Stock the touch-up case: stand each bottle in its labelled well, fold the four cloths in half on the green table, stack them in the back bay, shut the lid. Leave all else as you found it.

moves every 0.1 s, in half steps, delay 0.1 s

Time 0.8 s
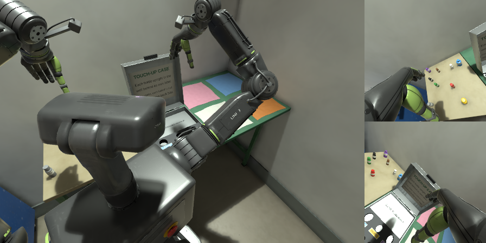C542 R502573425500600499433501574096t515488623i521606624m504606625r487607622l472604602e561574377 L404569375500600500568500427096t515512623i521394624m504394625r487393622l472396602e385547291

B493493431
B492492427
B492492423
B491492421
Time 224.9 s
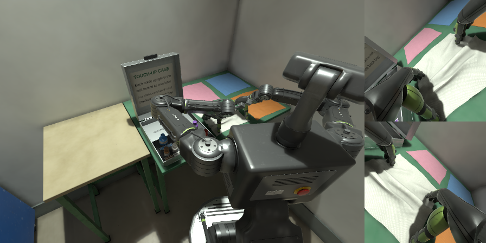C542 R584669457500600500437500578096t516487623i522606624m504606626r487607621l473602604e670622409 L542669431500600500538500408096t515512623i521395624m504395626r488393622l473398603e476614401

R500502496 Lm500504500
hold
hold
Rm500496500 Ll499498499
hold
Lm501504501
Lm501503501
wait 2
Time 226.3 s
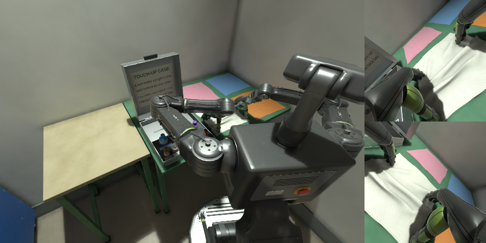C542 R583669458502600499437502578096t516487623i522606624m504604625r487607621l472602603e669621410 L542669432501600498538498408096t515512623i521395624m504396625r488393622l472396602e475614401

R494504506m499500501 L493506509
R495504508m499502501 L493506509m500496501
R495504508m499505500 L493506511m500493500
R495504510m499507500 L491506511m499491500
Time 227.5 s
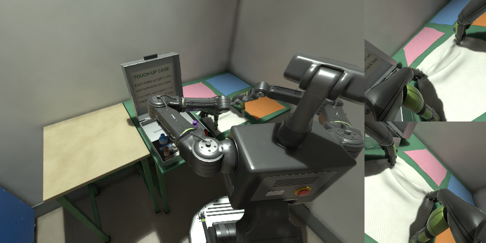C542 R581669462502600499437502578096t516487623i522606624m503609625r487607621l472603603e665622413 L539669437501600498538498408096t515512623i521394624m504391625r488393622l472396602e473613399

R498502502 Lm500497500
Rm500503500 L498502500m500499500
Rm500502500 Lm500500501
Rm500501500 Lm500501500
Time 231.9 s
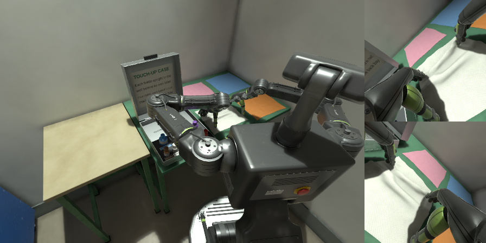C542 R580666463502600498438503578096t516488623i521605624m504600626r487606621l472602603e664620413 L538666438501600497538497408096t515512623i521395624m504399627r488395622l472397603e472611399

R496496502i500499500m500499500 L496496504t500493502i500503501m500499500r500505500l500503502
R496498502t500506501i500495500m500495500r500495500l499499501 L496496504t500490502i500503501m500501500r500502500l500501501
R494498502t500504501i500499501m500500499r500496500 L496498504t499499500i501500500
R494498502t500507501i500497501m500499500r500495500l499499501 L496498504t499497500i500502500m500502499r500502500l501502501
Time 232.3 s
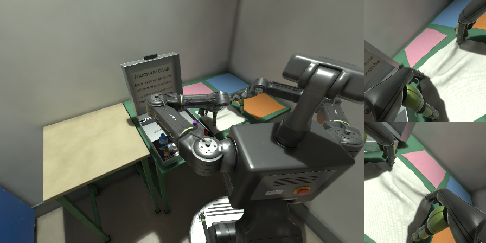C542 R579665464502600498438503578092t515494625i521601625m504600626r487601621l473598606e663620414 L537665439501600497538496408090t516504625i521401626m504398626r488402622l472401605e472611399

R496498504t500503499i500496500m500496500r500496500l500498501 L496498504t499501499i500502499m500504500r500503500l501502501
R496496504t500501499i500496499r500495500l500497502 L496498504t500499499m500504500r500504500l500504502
R496496502t500500499i500498499m500495500r500496500l500497501 L496498504t500499499i500503499m500505500r500504500
R496498502t500503500i500497500m500495500r500495500l500496501 L496498504t500498500i500504500m500510500r500504500l500504502
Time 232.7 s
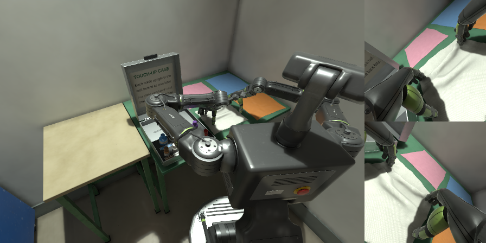C542 R578665466502600498437503578082t515499625i521595626m504596625r487595621l472596607e662620415 L536665441501600497538496408084t515502625i521404626m504402626r488405622l472404607e471611398

R496498502t500505500i500494500m500495500r500496500l500497501 L496498504t500496500i500505500m500505500r500504500l500504501
R496498502m500495500r500495500l500495502e492492505 L496498504t500495500i500505500m500505500r500504500l500504501
R496498502t500504500i500496500m500495500r500496500 L498498502i500505500m500505500r500504500l500504501
R496498502t500504500i500495500m500495500r500495500l500494501 L498498502t500491500i500505500r500504500l500505501
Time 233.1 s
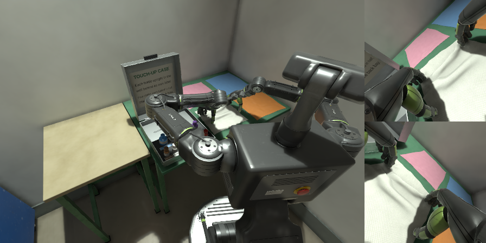C542 R577665466502600498438503578073t515503625i521590625m504590625r488590621l472591608e661619415 L535665442501600497538496408074t515498625i521409625m504409625r488410622l472410608e471611398

R494498502t500504500i500495500m500495500r500496500 L496498504t500496500i500505500m500505500r500504500
R494498504t500504500i500495500m500495500r500495500l500496500 L496498504t500496500i500505500m500505500r500504500l500505500
R496498504t500504500i500495500m500495500r500495500l500497500 L496498504t500497500i500505500m500505500r500504500
R498496502t500509500i500495500m500495500r500495500l500496500 L496498504t500497500i500505500m500505500r500505500l500504500
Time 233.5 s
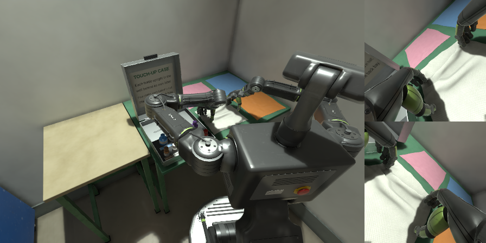C542 R576665468502600498437503578063t515507625i521585625m504584625r488584621l472585609e659619416 L535665443501600497538496408062t515492625i521415625m504415625r488415622l472415609e471611398

R496496502t500504500i500495500m500495500r500495500l500496500 L496498504t500496500i500505500m500505500r500505500l500503500
R496498502t500509500i500495500m500495500r500495500l500496500 L496498504t500491500i500505500m500505500r500505500l500505500
R496498502t500504500i500495500m500495500r500496500l500496500 L496498504t500496500i500505500m500505500r500505500l500504500
R496498504498500500500t500504500i500495500m500495500r500495500l500496500 L498498504t500491500i500505500m500505500r500505500l500505500
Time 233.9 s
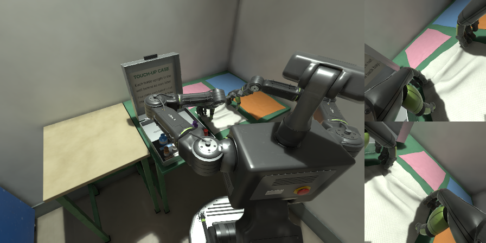C542 R575665469502600498437503578050t515514625i521579625m504578625r488578621l472580609e658619416 L534665445501600497538496408051t515487625i521421625m504422626r488420622l472420609e470611398

R496498502t500504500i500495500m500495500r500496500l500496500 L498498502t500496500i500505500m500505500r500505500l500504500
R496500502t500504500i500495500m500496500r500496500l500496500 L498500502t500496500i500505500m500504500r500505500l500504500
R498504502t500504500 L498504502i500501500m500501500
R498506500 L498506500t500494499i500503500m500502500
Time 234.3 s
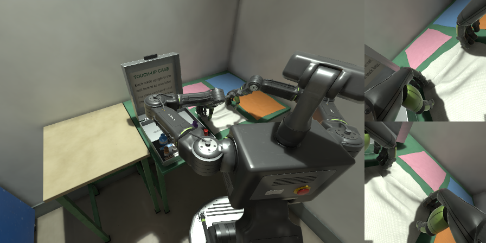C542 R574665470502600497437504578038t515519625i521573625m504572625r488573621l472575609e657619417 L533665446501600497538497408038t515480625i521428625m504428625r488426622l472425609e470611398

R500508498t500508498i500496499m500497499r500494500l501494500 L498508500t500499500i500501500m500501500
R500510498t500503500i500498500m500499500 L500510498t500495499i500504499m500502499
R500510498t499500500i500501500r500501500l500501500 L500510498t500501500i500499500m499500500
R500508498m500501501 L500508498i500499500
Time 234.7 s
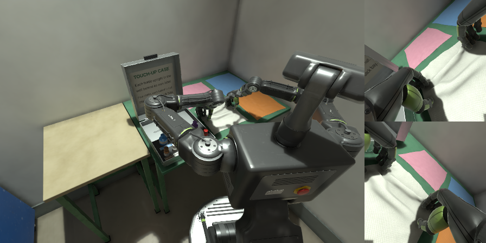C542 R574667470502600497437504578029t515525624i521569625m504570625r488568621l473570609e657620417 L533668446501600497538496408033t515477624i521430625m504429625r488428622l472427609e470612398

R500508498t500498500m500501500 L500508498t500501500
R500508498 L500508498
hold
R502506498500500498500 L500506498m501499500
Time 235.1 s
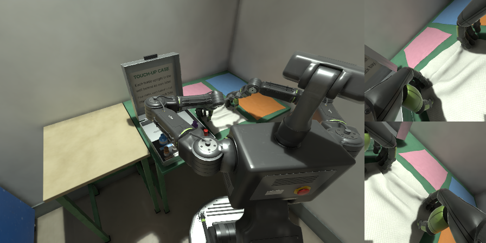C542 R574669470502600497437503578033t515523624i521571625m504570625r488571621l472573609e657621417 L533669446501600497538497408033t515477624i521430625m504429625r488428622l472427609e470613398

hold
hold
Rt500501500r500495500l500495500 Lr500505500l500505500
R502504498t500507499i500498500m500499500 Lt500494499i500502500m500501500
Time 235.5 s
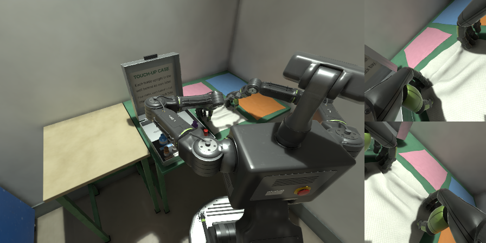C542 R574669470502600498437503578033t515522624i521571625m504570625r488571621l472573609e657621417 L533669446501600498538497408032t515477624i521430625m504430625r488428622l472427609e470613398

Rt501512498i500495500m500498500 Lt501489498i500504499m500502500
Rt501514497i500493499m500497500r500498500 L502504498t501486497i500506499m500503500r500502500
Rt501511498i500493499m500497500r500498500l501498500 L502504496i500506499m500503500r500502500l501502500
Ri500493499m500497500r500497500l501497500 Lt500494499i500506500m500503500r500503500l501503500
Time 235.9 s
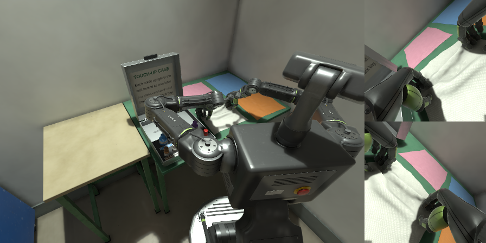C542 R574669470502600498437503578018t516535622i521568625m504567625r488566621l472569609e656621417 L533669447501600498539497408018t516466622i521433624m504431624r488433622l472431609e470613398

Rt500502500r500497500l500496500 Lt500497500i500504500m500504500
Rt499489503i500500501m500502501r500502500l500502500 Lt500497500i500503500r500503500l500503500
Rt499492503m500501501r500498500l500498500 Li500503499m500505499r499503500
R502504496t499491502i500499500r500502500l500502500 Lt500497499m500506499l500503500
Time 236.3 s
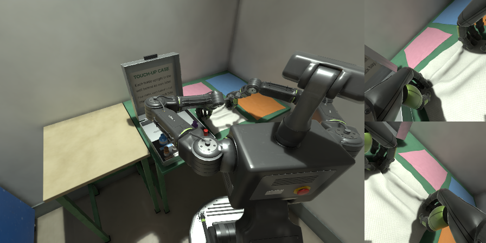C542 R574669470502600498437503578018t516534623i521566625m504566625r488565621l472567609e656621417 L533669447501600498538497408011t516461621i521439624m504432625r488437622l473435609e470613398

Rt500499500r500496500l500496500 Li500502500r500503500
Rt500506499i500496499m500499500r500496500l500497500 L502502496m500504500l500502500
Rt501511497i500494498m500498499 Lt500498500i500502500m500503500
Rt501513497i500492498m500497499 Lt500499500m500503500l500501500
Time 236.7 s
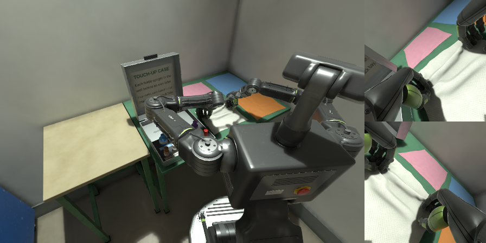C542 R574669470502600498437503578019t515532624i521566625m504565625r488561622l472563610e656621417 L533669447501600497538497408005t516459621i521441624m504436624r488440622l473438609e470613398

Lr500501500l500501500
Lt500499500i500502500m500503500r500502500l500502500
Rt500499501i500500501l500499500 Lm500503500
Rt499492503i500505502m500501501 Lt500498500m500503500
Rt499497501i500502501m500499500r500499500 Lt500497500i500502500m500503500r500501500l500501500
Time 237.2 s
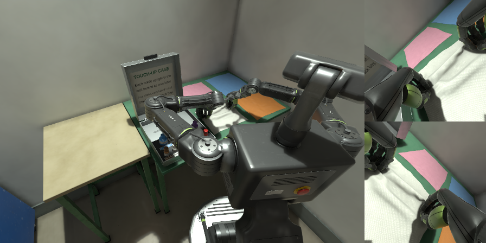C542 R574669470502600498437503578004t516543621i521559624m504564624r488560621l472563609e656621417 L533669447501600497538497408002t516458621i521443624m504438624r488442622l472440609e470613398

Rt499493502i500500501m500497501r500501500 Lt500497499i500503499r500501500l500502500
Rl500501500 Lt500496499m500503500r500502500
Rm500496501r500501500 Lt500497499l500502500
Rt500501500m500499500r500497500l500497500 Lt500498500
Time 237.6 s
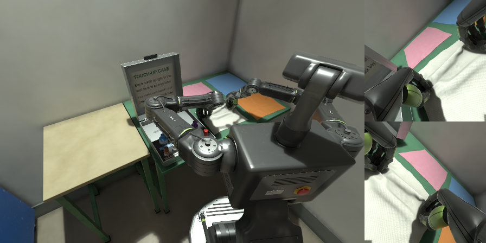C542 R574669470502600498437503578012t515536624i521560625m504564625r488560621l472562609e656621417 L533669446501600497538497408000t516457621i521443624m504441624r488443622l472441609e470613398

Rt501508498i500497499m500498499r500496500 Lt500499500i500502500r500501500
Rt501513496i500494498m500497498 Lt500498500i500503500l500501500
Rt501513496i500494498 Lt500496499i500504499m500503500r500501500
Rm500497499 Lt500495498r500502500l500501500
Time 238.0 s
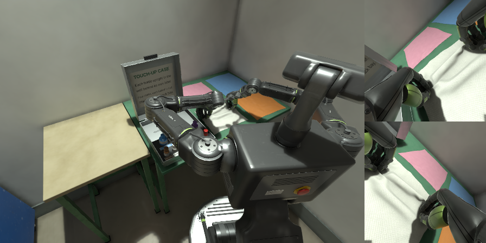C542 R574669470502600498437503578005t516541622i521557624m504563625r488557622l472559609e656621417 L533669447501600497538497408000t516457622i521443624m504442624r488444622l472443609e470613398

Lt500494498i500505498m500503499l500502500
Rt499491503i500501501m500497501r500501500l500501500
hold
Ri500501501m500497501
